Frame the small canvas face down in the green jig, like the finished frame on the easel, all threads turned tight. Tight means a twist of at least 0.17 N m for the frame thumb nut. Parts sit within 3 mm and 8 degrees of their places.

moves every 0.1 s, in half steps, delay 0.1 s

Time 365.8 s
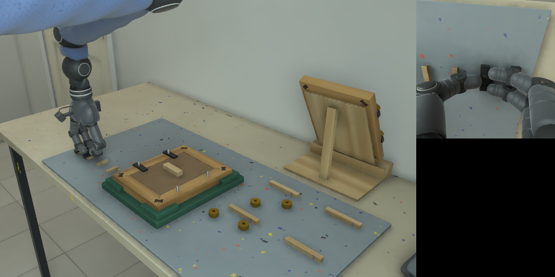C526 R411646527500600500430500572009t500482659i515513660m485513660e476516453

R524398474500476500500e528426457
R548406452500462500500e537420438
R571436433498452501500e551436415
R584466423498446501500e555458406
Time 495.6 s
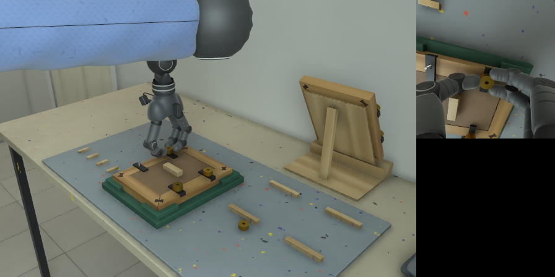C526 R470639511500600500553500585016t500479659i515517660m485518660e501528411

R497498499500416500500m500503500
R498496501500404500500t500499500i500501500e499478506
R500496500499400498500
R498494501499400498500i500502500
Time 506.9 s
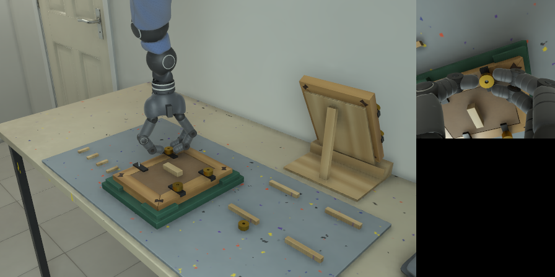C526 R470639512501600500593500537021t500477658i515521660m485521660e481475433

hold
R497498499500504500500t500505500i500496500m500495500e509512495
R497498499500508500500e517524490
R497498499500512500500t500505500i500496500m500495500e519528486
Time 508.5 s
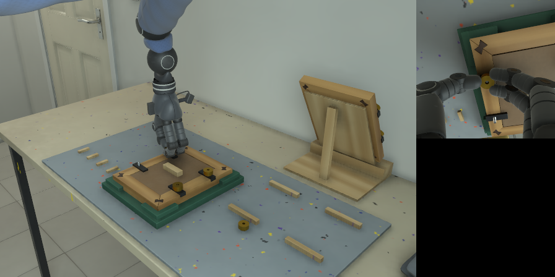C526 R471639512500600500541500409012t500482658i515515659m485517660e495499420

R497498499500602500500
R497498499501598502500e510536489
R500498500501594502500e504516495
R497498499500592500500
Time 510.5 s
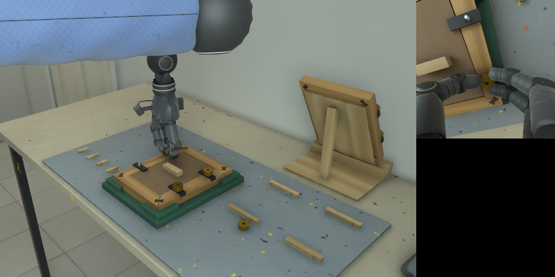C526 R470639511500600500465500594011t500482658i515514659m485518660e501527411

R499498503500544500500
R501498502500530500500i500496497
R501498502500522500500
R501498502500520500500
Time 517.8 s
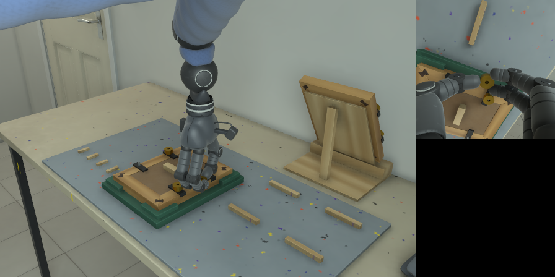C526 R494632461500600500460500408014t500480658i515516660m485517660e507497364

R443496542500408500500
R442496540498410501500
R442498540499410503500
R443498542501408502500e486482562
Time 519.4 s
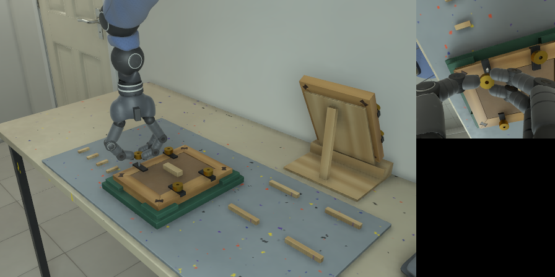C526 R452633492500600499591500543014t500480658i515516660m485517660e495485413

Ri500497498m500497499
hold
R497496502500498500500t500503499
R498500504502496499500
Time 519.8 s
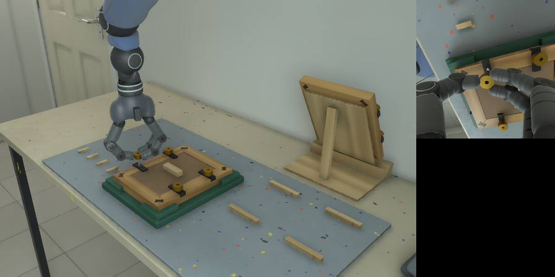C526 R452633492500600499590500543014t500480659i515516659m485517660e495485413

R499504506502492499500
R497506507500490500500
R495506508500490500500
R496506505500492500500e496502509
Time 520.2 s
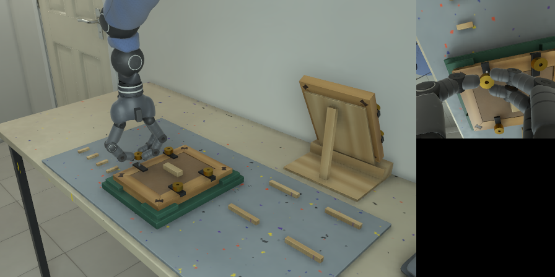C526 R452634494500600500587500549014t500480659i515516659m485517660e494486415

R497506502500492500500e493494511
R497504502502492499500e489486513
R497504502e488482515
R498502501500498500500e490488511
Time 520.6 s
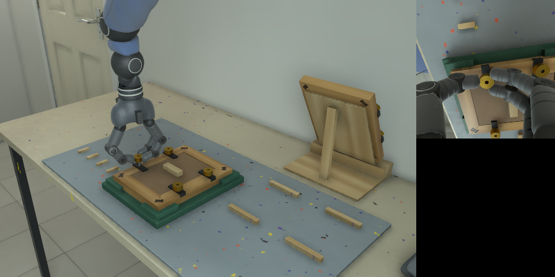C526 R452636494500600500585500553014t500480659i515516659m485517660e493484417

R497504499e497500507
R497506499e500508504
R497508499e500510504
R497510499e500510504
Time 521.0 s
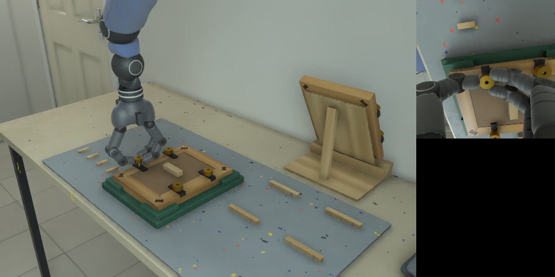C526 R452638494500600500584500553014t500480659i515516659m485517660e491482419

hold
hold
hold
hold
R498498501500516500500
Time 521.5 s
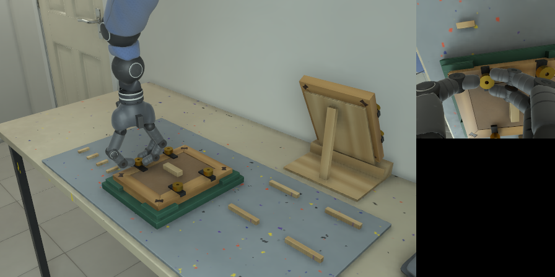C526 R452639494500600500585500553014t500480659i515516659m485517660e491482419

R498498501500534500500
R498498501500556500500
R497498502500576500500
R498498501500590500500
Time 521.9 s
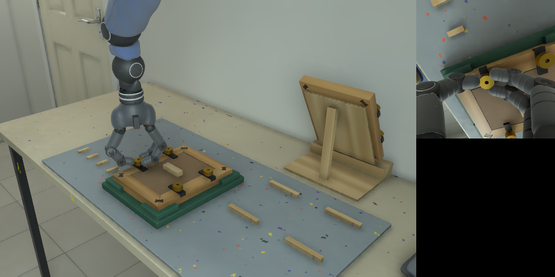C526 R452639494500600500597500525014t500480659i515516659m485517660e492485418

R498500501502598499500t500504498i500497499m500496498e513532490
R498498501502602499500t500505498
R498498501500602500500
R498500501500602500500
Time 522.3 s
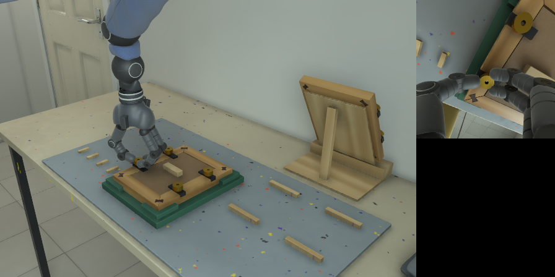C526 R452639495500600501589500455014t500480659i515516659m485516660e495491415

R498498501500602500500e509530492
R498498501500602500500
R500498500500600500500
R500498500500600500500
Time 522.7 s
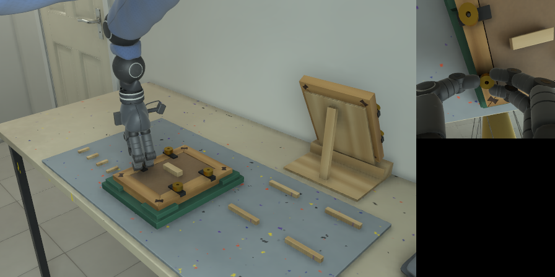C526 R452639495500600500535500406013t500480659i515516659m485516660e498497413

R500500500500602500500e508528490
R500500500500602500500
R499498498500602500500
R499498498500602500500
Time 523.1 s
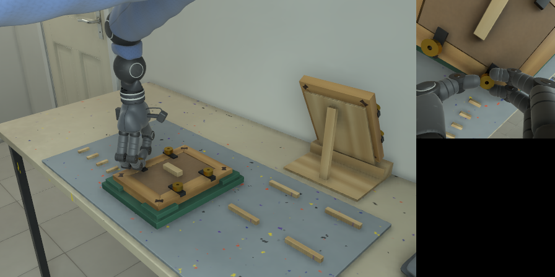C526 R453639495500600500463500407013t500480659i515516659m485517660e500503411

R499500498500602500500e506528491
R497500499500602500500
R497498499502600499500
R498500497502598499500e505528490
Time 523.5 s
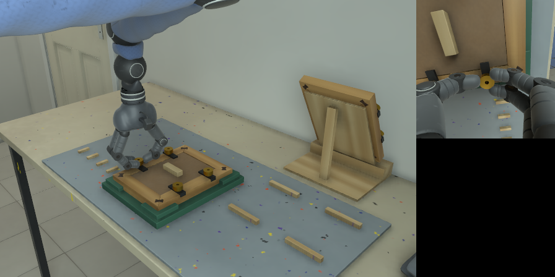C526 R453639495500600500406500466013t500480659i515516659m485517660e502511408

R496498498500598500500
R497498499500598500500
R497500499500598500500e505528490
R497498499500596500500
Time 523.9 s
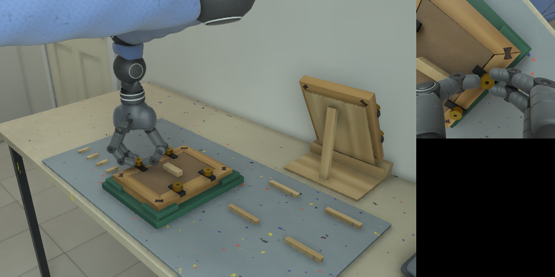C526 R453639494500600500404500528013t500480659i515516659m485517660e502515406

R497498499500596500500e503522493
R497498499500598500500
R496498500500598500500e505522492
R496498500500596500500
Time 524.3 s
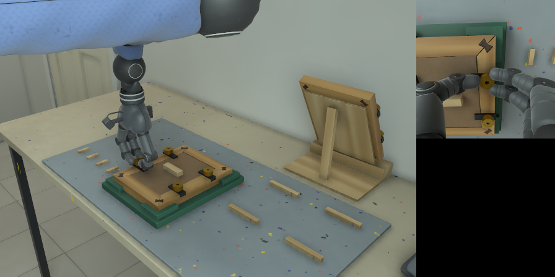C526 R452639494500600500453500588013t500480659i515516659m485517660e503520405

R496498500500596500500
R496498500500598500500
R496498500502598499500
R496500500502594499500e501514497
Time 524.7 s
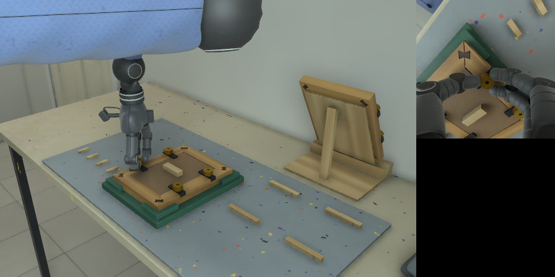C526 R452639494500600500522500597013t500480659i515516659m485517660e503526404

R497498499500566500500
hold
Rt500503498i500498499
R497498499500500500500t500504498i500497499
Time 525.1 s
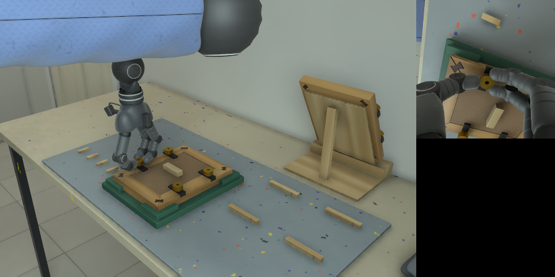C526 R452639494500600500550500587013t500480658i515516659m485517660e503526404

Rt500503499i500498500m500497499
Rt500502499
R497498499500494500500t500501500i500499500m500499500e500492500
R497498499500488500500t500499500i500500499m500501500e501482497
R498498501500476500500t500498500i500502500m500502500
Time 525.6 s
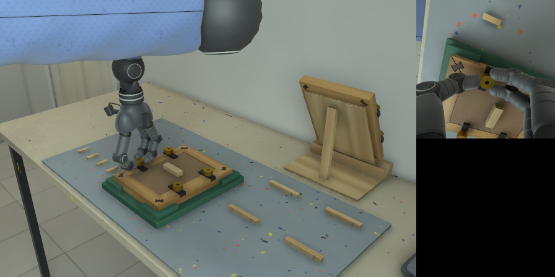C526 R452639494500600500546500589015t500479659i515516660m485517660e503523404

R497500499500462500500t500497500i500503500m500503500
R500498500500438500500t500497500m500503500e502484499
R499498498500418500500t500499500i500502500
R498496501500406500500
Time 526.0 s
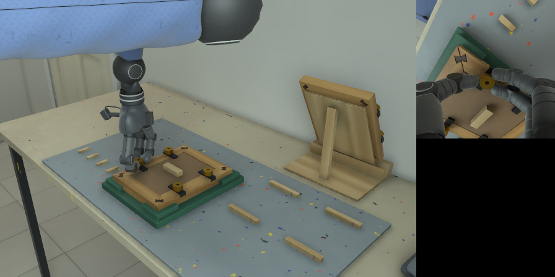C526 R452639494500600500505500600021t500476659i515520660m485520660e503520405

R497496499500402500500e500482500
R500496500499400498500i500501500
R498496501499400498500m500501500
R498498501500400500500i500501500e498478504
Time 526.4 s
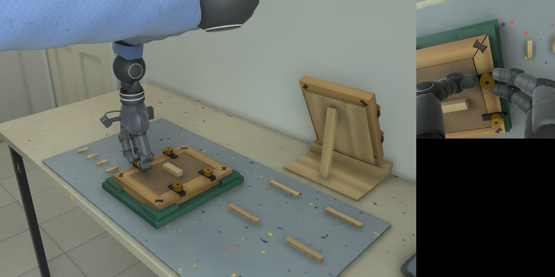C526 R452639494500600500445500583021t500477659i515520660m485521660e503517406

R498498501500400500500i500501500
R499496503500400500500
R498498501500400500500e495480508
R498498501500400500500
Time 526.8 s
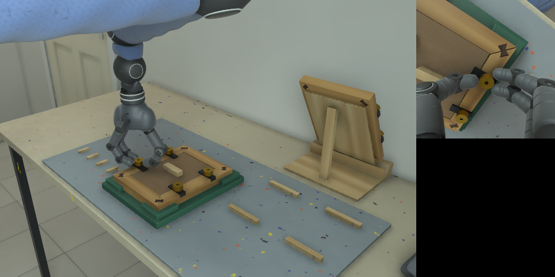C526 R453639494500600500403500525022t500477659i515521660m485522660e502512407

R497496502500400500500
R498498501499400498500e495478508
R497496502501400497500
R497496502500400500500e494474509
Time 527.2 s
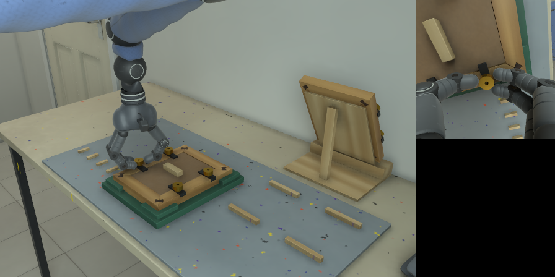C526 R453639495501600500416501445022t500477659i515521660m485522660e500505410

R497496502500400500500
R498496501500400500500
R496498500500400500500e492476510
R496498500499400498500
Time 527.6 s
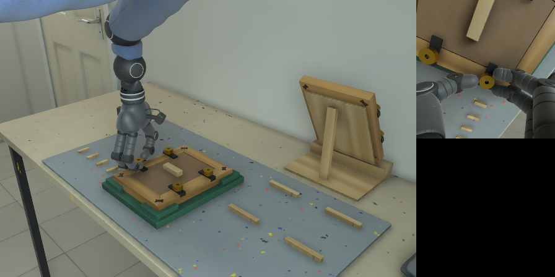C526 R453639495500600500475500403022t500477659i515521660m485522660e499500412

R495496503500400500500
R496498500500400500500e492476510
R497498499500400500500
R496496498499400498500
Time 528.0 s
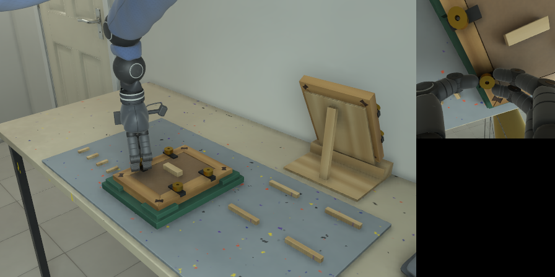C526 R452639495500600500538500408022t500477659i515521660m485522660e497495414

R494498499500400500500e488474512
R496496500500400500500
R497496499500400500500
R496496498500400500500
